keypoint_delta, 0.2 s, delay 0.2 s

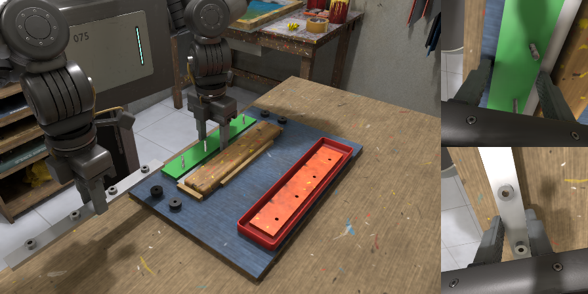R -224 416 415, 0 100 0, 78 0 -63, 27. L -26 472 673, 0 100 0, 77 0 -63, 57. Camera 507, -1 59 81, 100 2 0

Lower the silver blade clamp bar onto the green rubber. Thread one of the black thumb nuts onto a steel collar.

R500499500521501483479501517 L500496500504500497497500502
